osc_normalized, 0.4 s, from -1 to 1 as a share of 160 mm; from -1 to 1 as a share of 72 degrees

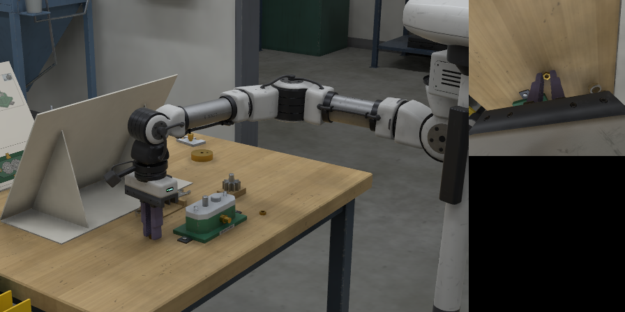R 610 478 15, -1 1 -100, 100 9 0, 15. Base. Camera -591 1314 683, 71 -62 -33, -66 -75 0

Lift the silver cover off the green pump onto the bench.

[0.000, 0.001, 0.059, 0.018, 0.000, -0.029, 0.61, 0.000, 0.000, 0.000]
